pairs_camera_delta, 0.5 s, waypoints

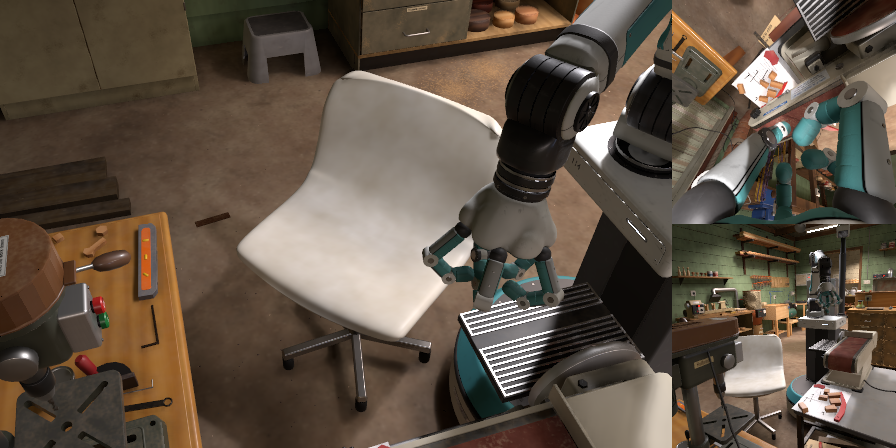R 174 88 742, -14 84 53, 26 54 -80, 20, tips 0 0 146, 26 -9 108, 16 22 108, -16 22 108, -26 -8 108. Camera 1616, 0 -71 -70

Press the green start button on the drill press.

position x=-185 y=+0 z=+88 rotation rx=-14.0 ry=-17.4 rz=+23.6 grip=-1 thumb thumb_x=+0 thumb_y=+0 thumb_z=+0 index index_x=+0 index_y=+0 index_z=+0 middle middle_x=+0 middle_y=+0 middle_z=+0 ring ring_x=+0 ring_y=+0 ring_z=+0 little little_x=+0 little_y=+0 little_z=+0
